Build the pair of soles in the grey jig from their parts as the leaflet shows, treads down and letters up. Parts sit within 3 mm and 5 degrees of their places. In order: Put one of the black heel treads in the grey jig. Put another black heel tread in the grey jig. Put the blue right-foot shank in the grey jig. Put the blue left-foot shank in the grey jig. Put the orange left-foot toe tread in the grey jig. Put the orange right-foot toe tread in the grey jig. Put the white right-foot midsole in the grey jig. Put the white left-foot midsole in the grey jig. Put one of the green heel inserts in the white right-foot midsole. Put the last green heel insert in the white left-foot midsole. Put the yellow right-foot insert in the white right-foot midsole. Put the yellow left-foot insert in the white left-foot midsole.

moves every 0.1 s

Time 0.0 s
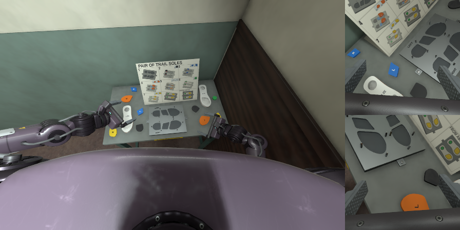C563 R545660322445563555536458584110e567613211 L441629325540565564566528431110e370534242

R501500499 L501499499
B500503499
R501499499 B501510497
B502520494
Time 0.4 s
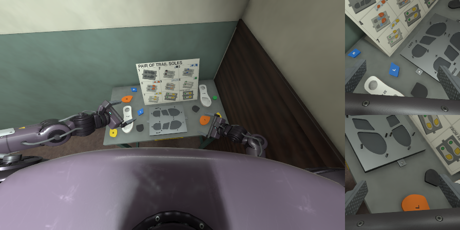C563 R544660322445563555536459584110e567613211 L441628326539566564566529431110e369534242

B502530491
B503539489
B504546487
B505551485
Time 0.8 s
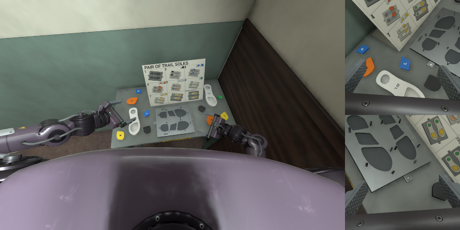C563 R545660322445563555536458584110e570613211 L441629326540565564566528431110e372534242

B505554484
B505555484
B505553484
B504551485
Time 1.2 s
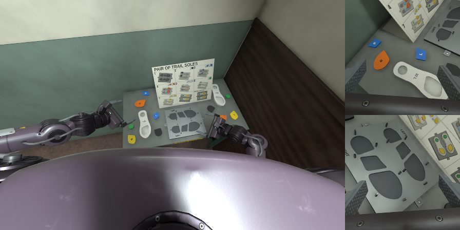C563 R545660322445563555536458584110e571613211 L442629326540565564566528431110e373534241

B504547486
B503541488
B503534490
B502525493
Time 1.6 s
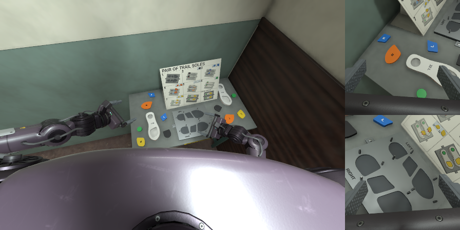C563 R546660322445563555536458584110e571613211 L442629325540565564566528430110e372534242

B501515496
hold
hold
hold
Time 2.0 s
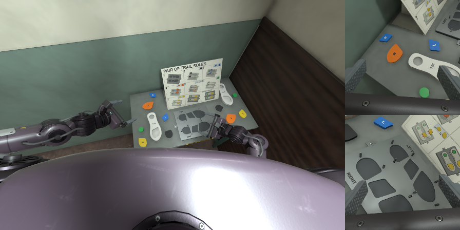C563 R546660321445563555536458584110e568613211 L442628325540565564566528430110e370535243

hold
hold
R499499500501499499500 L498500499
R503498500505495494500
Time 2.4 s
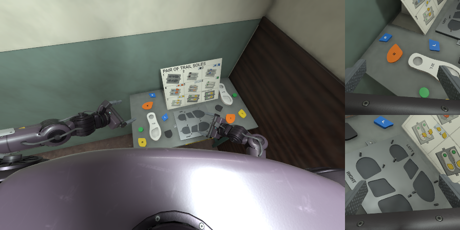C563 R546660322445563555534456584110e568613211 L442628325540565564566528431110e370534242

R508496500510490487500
R512495501515483480500
R513495502519477475500
R513495503521473471500
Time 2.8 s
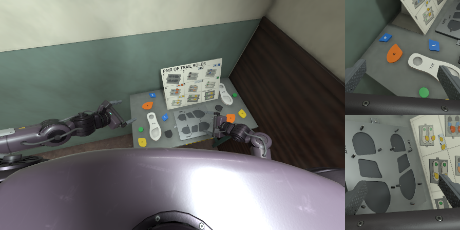C563 R550658323451567556492432573110e574612210 L442628325540565564566528431110e370534242

R512493504522472469500
R511492504522471469500
R512492503521470469500
R512492503520470469500
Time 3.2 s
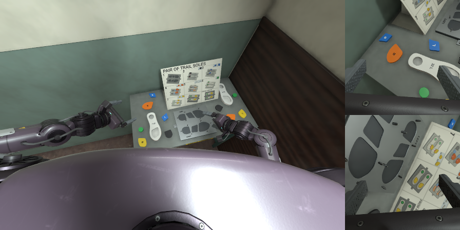C563 R555655325458570558433433532110e586607210 L442628325540565564566528431110e370534242

R511492503519470468500
R510491504519469468500
R509491504518469468500
R509490503517469468500
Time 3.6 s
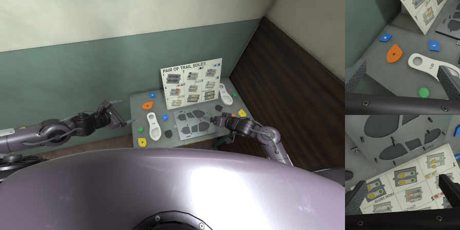C563 R559651327465573559406473479110e597601211 L442628325540565564566528431110e369534242

R508490503517468468500
R508490503516468468500
R507490502515468468500
R507489502514468467500
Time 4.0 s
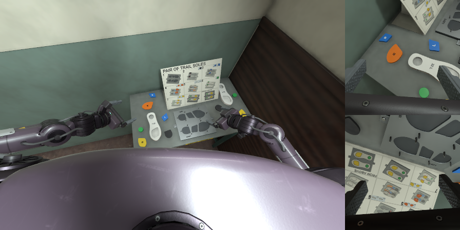C563 R562647329472574561428526436110e609593214 L442628325540565564566528431110e369534242

R506489502514468467500
R505488503514468467500
R505489502513467467500
R504488502512467467500
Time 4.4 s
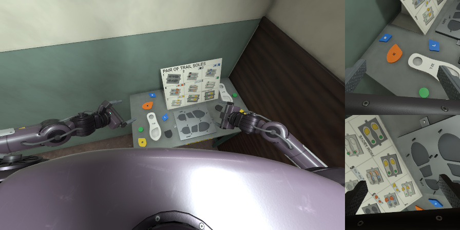C563 R565642330478574564489563423110e618582219 L442628325540565564566528431110e369534242

R504488502511468467500
R503488501511468466500
R503488501510467466500
R502488501509467466500
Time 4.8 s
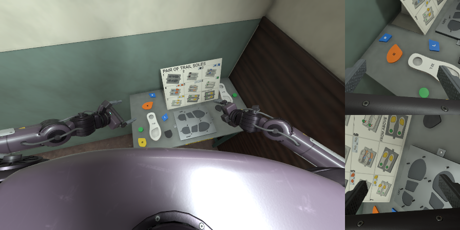C563 R566637331484574566557561446110e626571226 L442628325540565564566528431110e369534242

R501488501509468466500
R500488500509468466500
R501488500508468467500
R500489499507472471500
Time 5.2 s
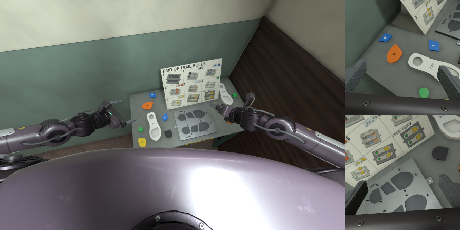C563 R566632332489572568596525490110e630560233 L442628325540565564566528431110e369534242

R500491499506477475500
R500494498504483482500
R500495499502489488500
R500498499501495494500
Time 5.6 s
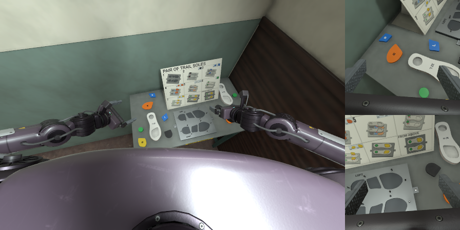C563 R566630332491571570599500513110e630556235 L442628325540565564566528431110e369534242

R500499499
R500499499500500500500
hold
hold
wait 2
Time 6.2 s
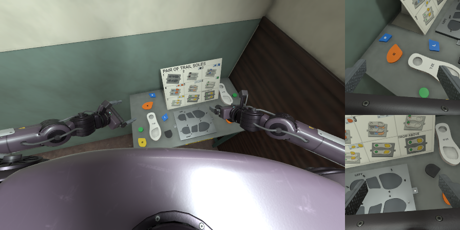C563 R566630332491571570599500513110e630557235 L442628325540565564566528431110e369534242

R501499497
hold
R501499498
hold
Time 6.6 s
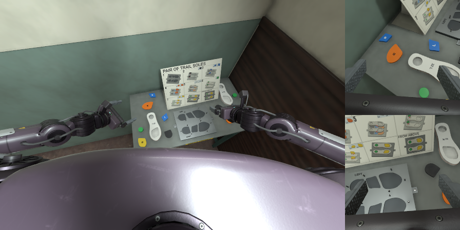C563 R566629332491571570599500513110e631556235 L442628325540565564566528431110e369534242

hold
R500500498 L500500499
R500504498e500506499 L500504499e500505500
R500511498e500513499 L500511499e500512500
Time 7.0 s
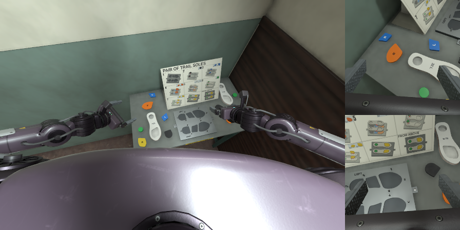C563 R566630332491571570599500513110e631555235 L442629325540565564566528430110e369534242

R500518499e500520499 L500517499e500519500
R501523499e498527497 L500523499e499523502
R501522499e498527496 L500523499e500523502
R500520499e499523498 L500520499e500521501
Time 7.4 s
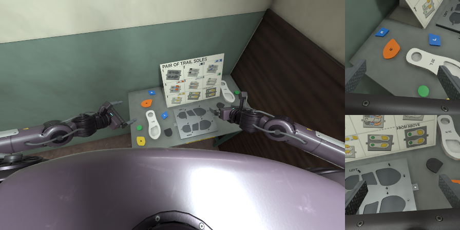C563 R566631331491571570599500513110e630557234 L442630325540565564566528431110e369535243

R500516499e500519500 L500516499e500518500
R500517498e500520500 L500517499e500519500
R500519498e500521500 L500519498e500520500
R501519499e500521500 L500519498e500521500
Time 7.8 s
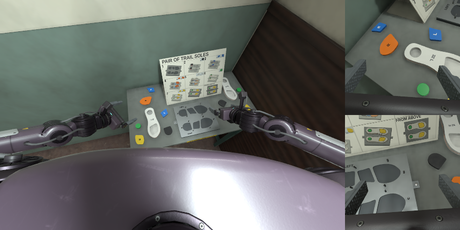C563 R566631332491571570599500513110e630557234 L442630325540565564566528431110e369535243

R501519499e500521500 L500519499e500521500
R500516499e501518502 L500516499e500519499
R500509499e501510503 L500509499e500512498
hold
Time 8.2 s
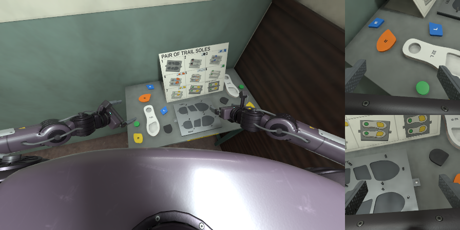C563 R566629332491571570599500513110e631555235 L442628325540565564566528431110e369534242

R500500498
hold
hold
hold
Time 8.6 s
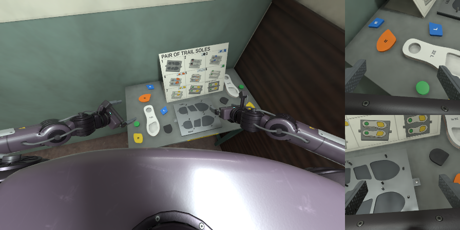C563 R566630332491571570599500513110e631556235 L442628325540565564566528431110e369535242

R504502504500497500460 L504503507499495500460
R507505509499493500460 L508507517498490499460
R511508515498490500460 L514510524496484498460
R513511520498487499500 L519512527495479497463
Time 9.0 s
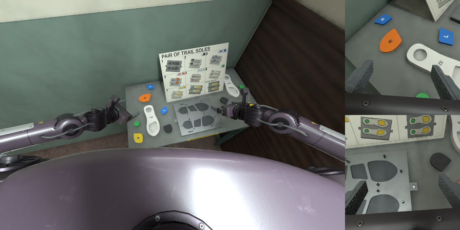C563 R570633337483572567597500525103e630557236 L446632334529568568579524443081e369546247

R515512523497485499500 L525514523495476497500
R516512523497485499471 L529515516495475497500
R516512523497485499500 L533514506495474496500
R516513522497484498500 L535515496496474495500
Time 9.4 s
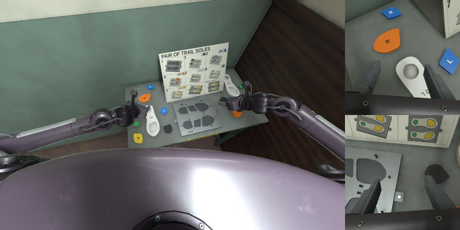C563 R576638348469576558588500547067e627569238 L459639340507572569596515476066e377572260

R515512522498484498500 L537515487496475495500
R515512523498485498500 L539514478496476495500
R515513523497485498500 L538513472497478495500
R514514523497485498500 L535513469498481496500
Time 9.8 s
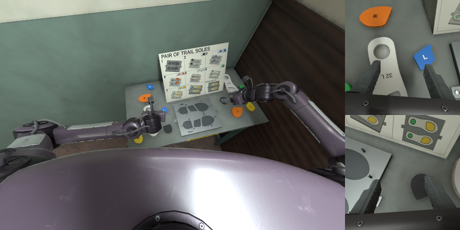C563 R583645358459579546574500567067e621578251 L476645330489576564599506510066e393587276

R513515521498486498500 L533513466499483496500
R512516518499488498500 L532513465499484496500
R507514511499492498500 L527513468499487496500
R503512504500496499500 L521513474499490497500
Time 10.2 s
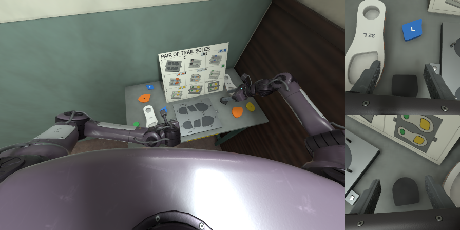C563 R587652365454580537563500578067e615580265 L489651316479577560595501531066e410593287

R501509500500498499500 L512511483500494498500
R500506499 L506509491500497499500
L501505497
hold
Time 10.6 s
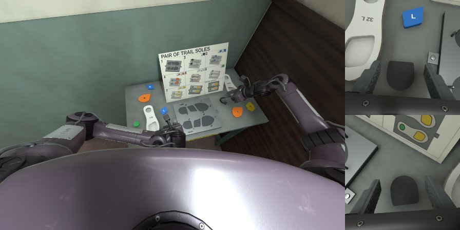C563 R587654365454581536562500579067e613581267 L492654313478577559594500535066e416595289

hold
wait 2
R499499499
L499499498
R499499499
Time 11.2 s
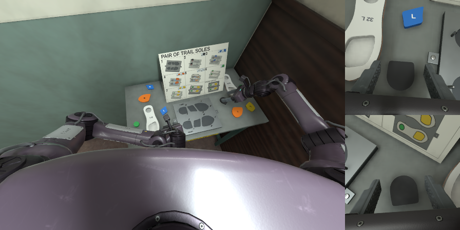C563 R587654365454581537562500578067e613581267 L492654313478578559594500535066e416595288

hold
hold
R499507499500501500500
R498515500
R498516499
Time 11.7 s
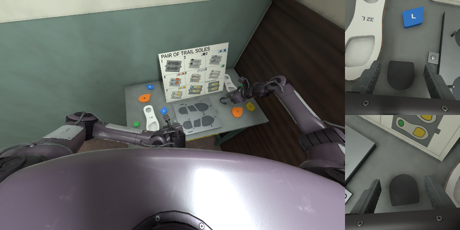C563 R587658365454581537563500578067e612582268 L492654313478578559594500535066e416595289

R498511500
R499508499
R499505499
hold
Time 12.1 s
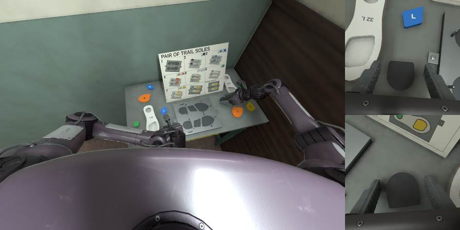C563 R587662366454581537563500578067e611583269 L492654313478578559594500535066e416595288

hold
hold
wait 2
R498498498
R497498499
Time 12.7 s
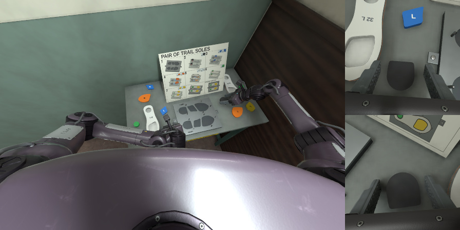C563 R587662366454581537563500578067e611583269 L492654313478578559594500535066e416595288

R498498499
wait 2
R499499498500500500477
hold
R499499499
hold
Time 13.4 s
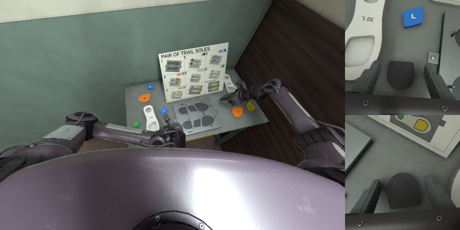C563 R587662366454581537563500578067e611583269 L492654313478578559594500535066e416595289

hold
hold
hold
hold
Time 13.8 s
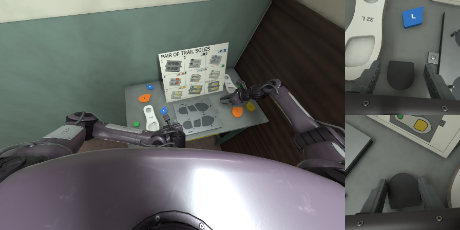C563 R587662366454581537563500578048e611583269 L492654313478578559594500535066e416595289

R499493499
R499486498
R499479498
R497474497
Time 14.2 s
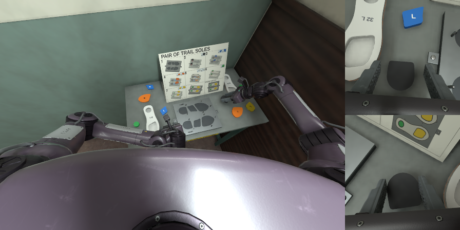C563 R587656365454581537563500578049e613582268 L492654313478578559594500535066e416595288

R488473491500496500500e506496494
R477475482500492500500e506498492
R465484474500488500500
R458493470500485500500
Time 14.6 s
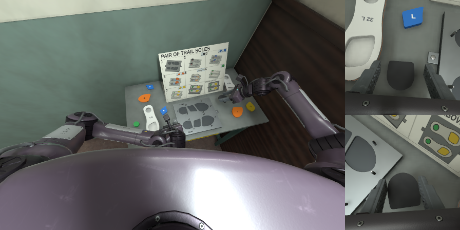C563 R575647357450581530551500586048e616580263 L492654313478578559594500535066e416595289

R455498467500484500500
R456499467500484500500
R456499467500485500500
R456499467500485501500
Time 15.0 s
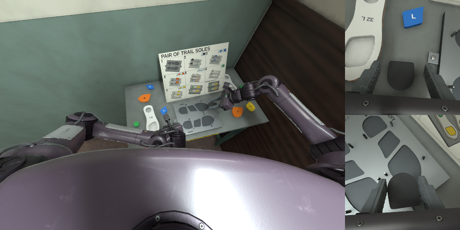C563 R556647343444581518530499595048e617581261 L492654313478578559594500535066e416595289

R457499468500484501500
R456499468500484500500
R456499468500485500500
R456499468500485500500
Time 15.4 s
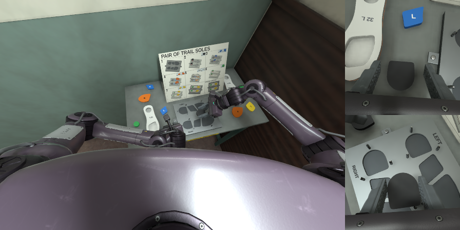C563 R537647329441581504506500600048e614584262 L492654313478578559594500535066e416595289

R457501467500484500500e490505513
R459503469500485500500
R469509476500489500500
R479514484500493500500
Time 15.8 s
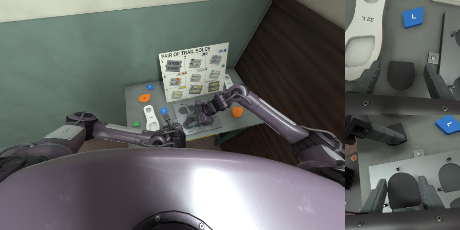C563 R522650318442581493487499599048e610587266 L492654313478578559594500535066e417595289

R490513491500496500500
R497509497
R500505500
hold
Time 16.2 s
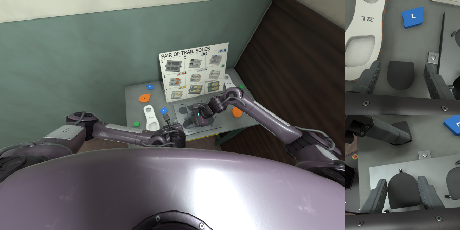C563 R520654317442581491484499599048e608589267 L492654313478578559594500535066e417595289

hold
hold
R499505499 L498508499500499500500
R499510499 L498516500
R499510499499501500500 L499516500
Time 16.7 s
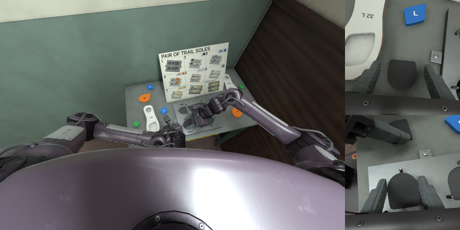C563 R520656317442581491484500599048e607590267 L492658313477578559593500536066e417596288

R500508499 L499513499
R499506499 L499510498
R499504499 L500506498
hold
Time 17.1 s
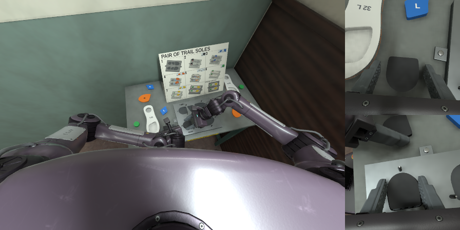C563 R520659317442581491485500599048e607591267 L492662313477578559593500536066e418597288

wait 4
R499500499
hold
hold
R500500499500500499510 L499500500500500500478
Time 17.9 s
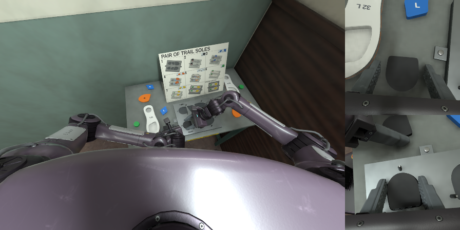C563 R520660317442581491485500599048e607591267 L492662313477578559593500536066e418597288

R500500500500500499508
hold
R500500500500500500500
hold
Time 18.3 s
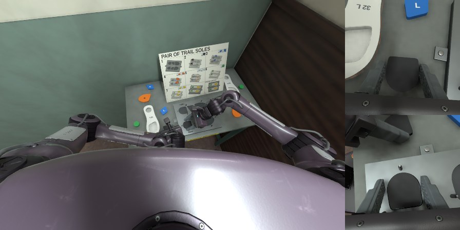C563 R520660317442581491485500599056e606591267 L492662314477578559593500536049e418597288

R499500500
hold
hold
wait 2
R499494499500500500532 L499495499
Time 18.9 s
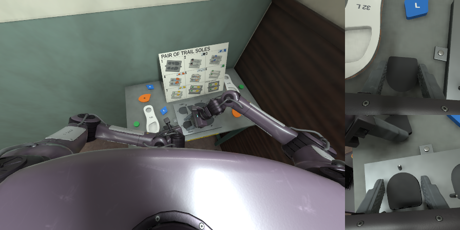C563 R520659317442581491485500599056e606591267 L492662314477578559593500536047e418597288

R499487499 L499491499
R500480500500501500500 L499486499
R503476501500503500500 L499482498
R513478503500512501500 L500480499
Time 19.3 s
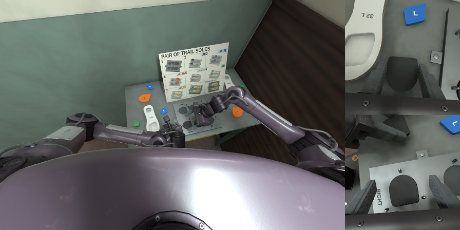C563 R522651318442581494490500599087e609588267 L492656313477578559593500536047e417596288

R522485507500522501500 L500480500500501500500
R527493508500526501500 L503480503500506500500
R528497508501527501500 L507482507500512500500
R528499509501527501500 L509489510500516500500
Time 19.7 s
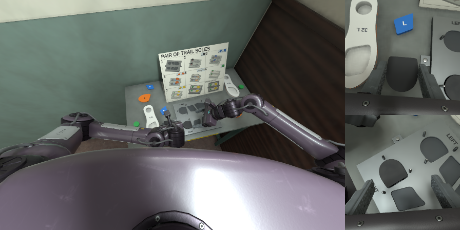C563 R534648322443580517529500596088e618582254 L494648316485578561597500524047e414595288

R527500510501527501500 L509495511500518500500
R527500510501527501500 L509498511500519500500
R528499509501527501500 L509500511500519499500
R528499508501527501500 L509500511500518499500
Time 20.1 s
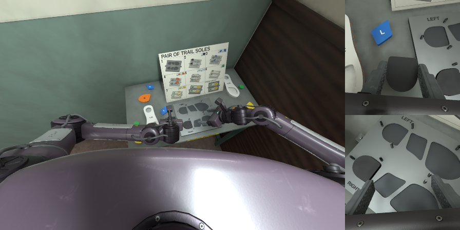C563 R547648326453579540565500576088e625574243 L499647321503578562600500496047e408594285

R528499508501527501500 L509499510501518499500
R528499508501527501500 L509500510501519500500
R529500508502527500500 L510499511500519500500e493514475
R529500508502527500500 L510499510500518499500e496517473
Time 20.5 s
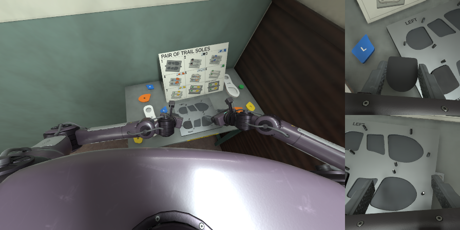C563 R560648330473578557590500543088e627567238 L503647326520578559595500468047e404597277

R528499507501527500500 L509500509500518499500e499511481
R528499507501526500500 L509499510500518500500
R529499508501527500500 L509500511500518500500
R529500508501527500500 L509500510500519500500
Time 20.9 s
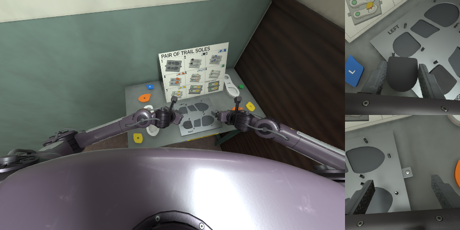C563 R573648334498577564600501503088e627567237 L508647331536578551582500443047e404600272

R528499507502527499500e494518497 L509499510500519500500
R528499506502527499500e492521498 L508499510500518500500
R529499506501527499500e490524500 L508499509500518500500
R529499507501526499500 L509499509500518499500
